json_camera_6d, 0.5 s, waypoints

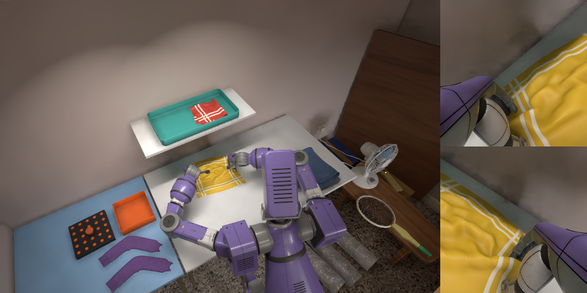R 73 130 1656, 2 66 75, -35 -70 63, 33, tips 16 24 124, 21 70 125, 4 74 124, -13 71 122. L -158 187 1614, 3 66 75, 35 70 -63, 44, tips 15 -18 124, 21 -76 125, 4 -79 125, -12 -76 122. Base. Camera 1329, -3 -67 -74
{"right": {"position": [0.073, 0.130, 1.656], "rotation": [-0.937, 0.276, -0.213, -0.348, -0.696, 0.628], "gripper": 0.033, "thumb": [0.016, 0.024, 0.124], "index": [0.021, 0.070, 0.125], "middle": [0.004, 0.074, 0.124], "ring": [-0.013, 0.071, 0.122]}, "left": {"position": [-0.158, 0.187, 1.614], "rotation": [0.937, -0.279, 0.208, 0.347, 0.695, -0.629], "gripper": 0.044, "thumb": [0.015, -0.018, 0.124], "index": [0.021, -0.076, 0.125], "middle": [0.004, -0.079, 0.125], "ring": [-0.012, -0.076, 0.122]}, "base": [0.000, 0.000, 0.000]}

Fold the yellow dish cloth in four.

{"right": {"position": [0.072, 0.127, 1.659], "rotation": [-0.937, 0.278, -0.211, -0.348, -0.702, 0.622], "gripper": 0.030, "thumb": [0.015, 0.024, 0.124], "index": [0.021, 0.068, 0.125], "middle": [0.004, 0.071, 0.125], "ring": [-0.013, 0.066, 0.122]}, "left": {"position": [-0.161, 0.183, 1.619], "rotation": [0.937, -0.277, 0.210, 0.347, 0.699, -0.625], "gripper": 0.031, "thumb": [0.015, -0.025, 0.123], "index": [0.021, -0.070, 0.125], "middle": [0.004, -0.072, 0.125], "ring": [-0.012, -0.068, 0.122]}, "base": [0.000, 0.000, 0.000]}
